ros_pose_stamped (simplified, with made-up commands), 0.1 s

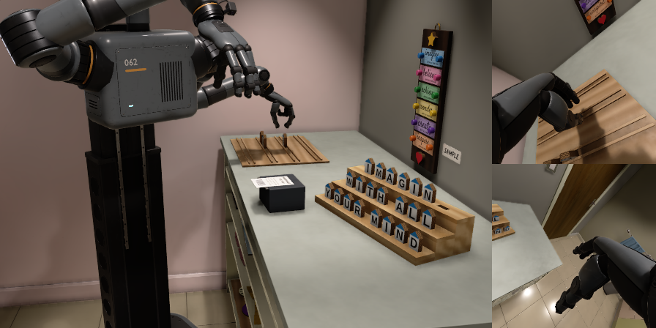R 504 -20 1240, 0 0 -100, 100 0 0, 96, tips 17 -13 122, 29 106 123, 6 107 125, -18 107 121. L -91 663 950, 1 0 -100, -46 -89 -1, 21, tips 17 -28 123, 25 -65 125, 6 -66 125, -13 -40 67. Base. Camera 1326 -637 1400, -75 59 -30, 62 78 -1
right_pose: {position: {x: 0.5041, y: -0.0198, z: 1.2404}, orientation: {x: -0.707, y: -0.707, z: 0.000, w: 0.000}}
right_gripper: {position: 0.0960}
right_thumb: {thumb_x: 0.0169, thumb_y: -0.0128, thumb_z: 0.1219}
right_index: {index_x: 0.0291, index_y: 0.1060, index_z: 0.1235}
right_middle: {middle_x: 0.0056, middle_y: 0.1070, middle_z: 0.1246}
right_ring: {ring_x: -0.0180, ring_y: 0.1068, ring_z: 0.1211}
left_pose: {position: {x: -0.0912, y: 0.6628, z: 0.9500}, orientation: {x: -0.972, y: 0.236, z: -0.004, w: 0.003}}
left_gripper: {position: 0.0212}
left_thumb: {thumb_x: 0.0168, thumb_y: -0.0280, thumb_z: 0.1231}
left_index: {index_x: 0.0252, index_y: -0.0654, index_z: 0.1247}
left_middle: {middle_x: 0.0056, middle_y: -0.0659, middle_z: 0.1246}
left_ring: {ring_x: -0.0131, ring_y: -0.0405, ring_z: 0.0667}
base: {forward: 0.0000, left: 0.0000, turn_left: 0.000}

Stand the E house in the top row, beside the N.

right_pose: {position: {x: 0.5045, y: -0.0197, z: 1.2399}, orientation: {x: -0.707, y: -0.707, z: 0.000, w: 0.000}}
right_thumb: {thumb_x: 0.0168, thumb_y: -0.0127, thumb_z: 0.1219}
left_pose: {position: {x: -0.1439, y: 0.6761, z: 0.9438}, orientation: {x: -0.970, y: 0.242, z: 0.001, w: 0.003}}
left_gripper: {position: 0.0209}
left_thumb: {thumb_x: 0.0169, thumb_y: -0.0279, thumb_z: 0.1231}
left_index: {index_x: 0.0250, index_y: -0.0650, index_z: 0.1246}
left_middle: {middle_x: 0.0056, middle_y: -0.0660, middle_z: 0.1245}
left_ring: {ring_x: -0.0132, ring_y: -0.0405, ring_z: 0.0668}
